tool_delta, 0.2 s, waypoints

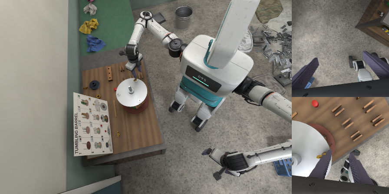R -155 951 609, 0 100 0, 55 0 83, 50. L 290 923 2, 0 100 0, -76 0 65, 128. Base. Camera 1163, -9 91 40, 100 10 0

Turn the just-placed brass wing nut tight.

R479500500500500500499 L500500500 B500500500
